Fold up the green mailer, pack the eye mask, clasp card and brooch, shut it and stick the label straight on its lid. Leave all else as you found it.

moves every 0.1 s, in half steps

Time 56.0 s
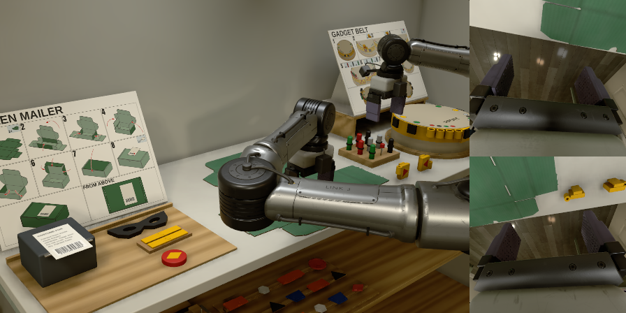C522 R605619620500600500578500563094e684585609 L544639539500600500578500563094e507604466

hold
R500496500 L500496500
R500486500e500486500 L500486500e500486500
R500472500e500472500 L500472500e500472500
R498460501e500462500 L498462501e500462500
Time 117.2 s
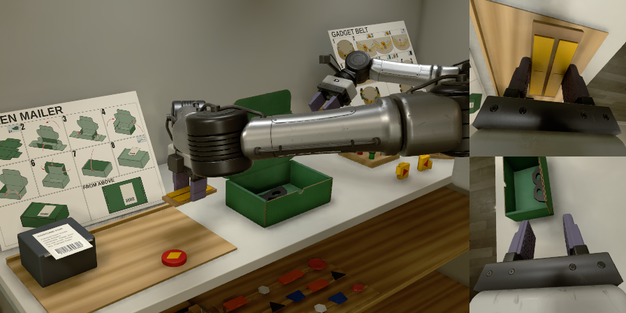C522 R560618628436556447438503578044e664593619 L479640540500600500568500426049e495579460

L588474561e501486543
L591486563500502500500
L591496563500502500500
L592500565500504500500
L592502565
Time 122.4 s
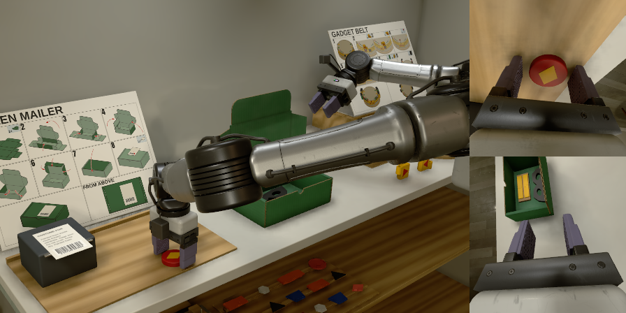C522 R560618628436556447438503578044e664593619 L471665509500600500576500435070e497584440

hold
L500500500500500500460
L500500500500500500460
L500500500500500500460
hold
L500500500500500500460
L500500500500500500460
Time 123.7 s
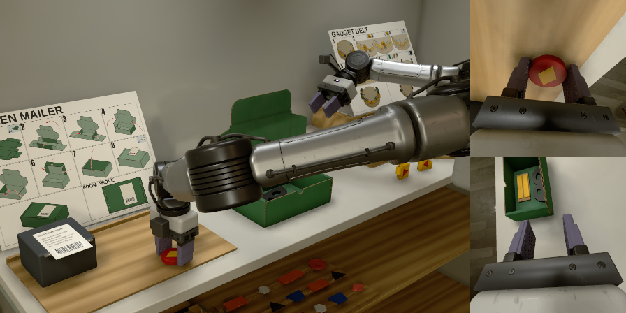C522 R560618628436556447438503578044e664593619 L471663509500600500576500435052e497584439

L498446501
L498462501
L500488500
hold
hold
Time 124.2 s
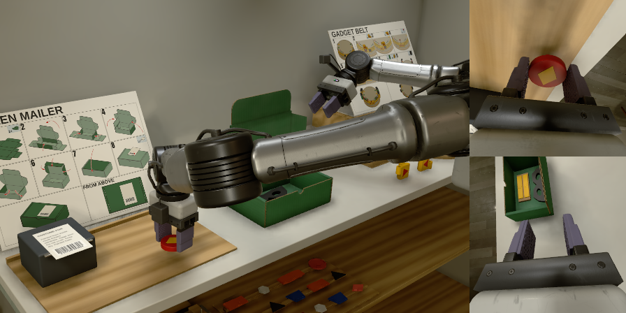C522 R560618628436556447438503578044e664593619 L471656509500600500576500435052e497581437

L526468529500502500500e495486512
L552438558500504500500e492478526
L562430573500504500500
L563440574499504498500
L561454583500506500500
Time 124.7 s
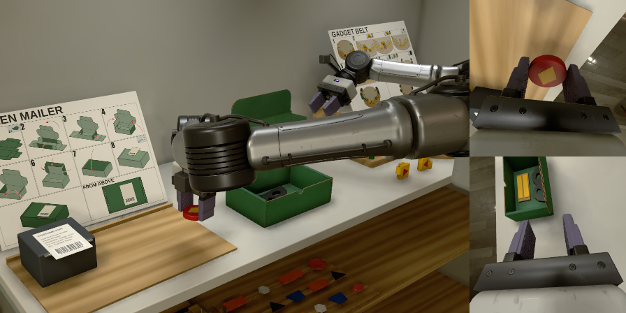C522 R560618628436556447438503578044e664593619 L483642523500600500574500433052e496577445

L560468593500506500500
L560480597500504500500e499502591
L561490599500504500500e503500595
L563496595502506499500e509502592
L570500591502506499500
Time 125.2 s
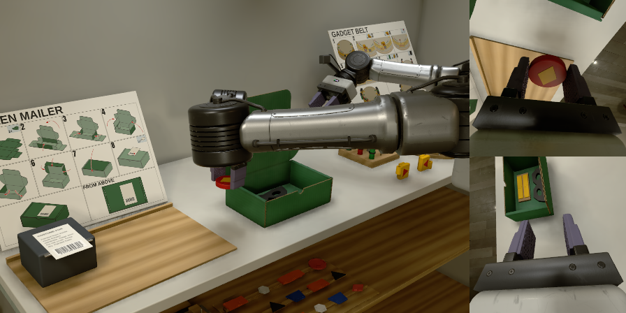C522 R560618628436556447438503578044e664593619 L500637550500600500571500429052e496578469

L576502585500504500500
L581502581500504500500
L585502576500506500500
L588502574500506500500e533504582
L592504572502506499500e538504582
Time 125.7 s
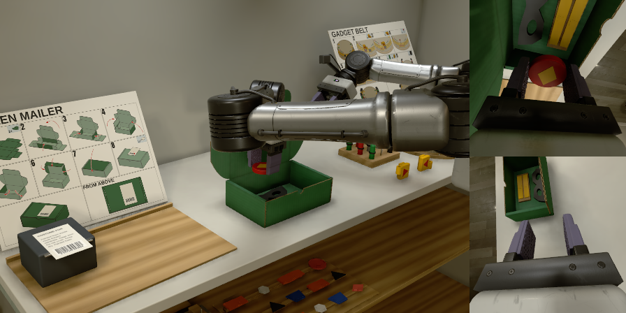C522 R560618628436556447438503578044e664593619 L522638572500600499567500426052e503580493

L593506569e543510579
L590518564500504500500e549516578
L584534558500506500500e552522571
L562566540500506500500e547538549
L536590519e534550524
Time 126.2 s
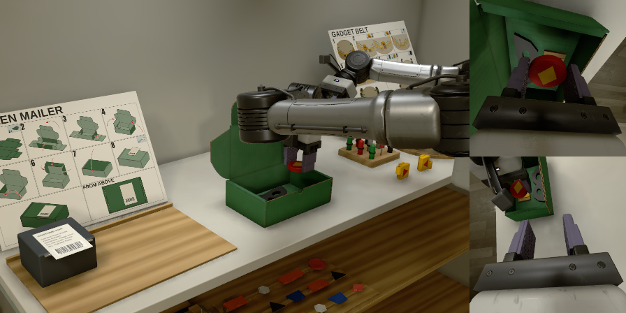C522 R560618628436556447438503578044e664593619 L544644587500600500564499423052e516586513

L519594496500502500500e521548504
L513580486
L508556486
L506534490503500501510
L501514495501500502507
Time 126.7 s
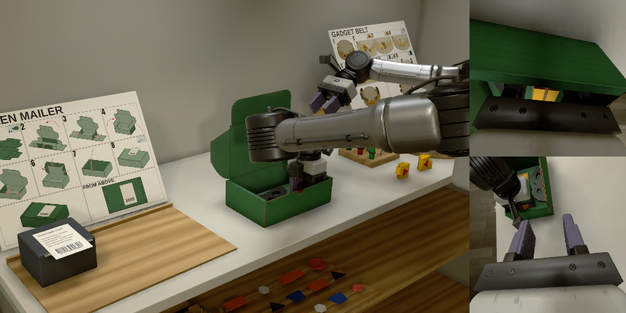C522 R560618628436556447438503578044e664593619 L549664586500600500563500422052e520596513

L502504499500500500500
hold
L500500500
hold
hold
